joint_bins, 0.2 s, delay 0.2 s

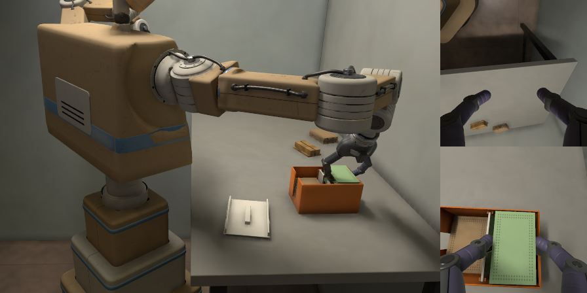R joints 111 79 -110 99 -62 19 151, 408 -425 93, 30 40 -86, 79 -61 -1, 56, tips 0 -36 146, 0 37 146. L joints 136 65 -115 138 -70 3 34, 374 309 176, 42 -17 -89, 60 79 13, 66, tips 0 42 146, 0 -41 147. Torso joints 440. Base. Camera -455 -868 533, 63 67 -38, 74 -68 3

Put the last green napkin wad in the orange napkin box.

128 128 128 128 128 128 128 83 128 128 128 128 128 128 128 128 128 128 128 128 128 133 128 128 128 128 128 128 128 128 128 128
